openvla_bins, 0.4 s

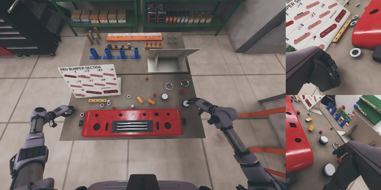R 390 102 746, -1 34 94, -57 -77 27, 96, tips 15 -12 123, 26 105 124, 5 106 125, -16 106 122, -40 102 103. L -619 153 850, 1 34 94, -48 82 -29, 23, tips 15 -28 124, 22 -66 125, 5 -65 125, -11 -40 66, -27 -38 59. Base. Head 0 69. Camera 875, 0 -36 -93

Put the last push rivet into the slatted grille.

128 128 128 128 128 128 255 128 128 128 128 128 128 128 128 128 128 128 128 128 128 128 128 128 128 128 128 128 26 128 124 128 128 133 128 128 134 128 128 128 128 128 128 128 128 128 128 128 128
